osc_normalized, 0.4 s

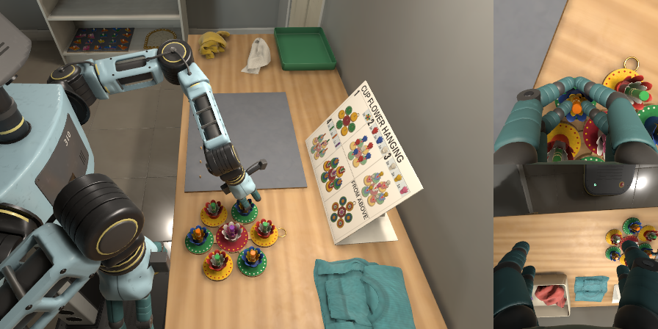R 352 -301 363, 0 0 -100, 0 100 0, 112, tips 19 -66 131, 19 66 131, -19 66 131, -19 -66 131. L 537 74 70, 33 14 -93, 42 -91 1, 0, tips 19 5 130, 19 -8 130, -19 -11 131, -19 15 131. Base. Camera 491 -485 881, 4 65 -76, 100 -2 3

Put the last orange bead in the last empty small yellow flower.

[0.000, 0.000, 0.000, 0.000, 0.000, 0.000, -1.00, 0.000, 0.000, 0.000, 0.000, 0.000, 0.000, 0.000, 0.000, 0.000, 0.000, 0.000, 0.000, 0.000, 0.000, 0.000, 0.000, 0.000, 0.000, 0.58, 0.000, 0.105, 0.010, 0.000, -0.095, 0.010, 0.000, -0.093, 0.014, 0.000, 0.070, 0.011, 0.000, 0.000, 0.000]
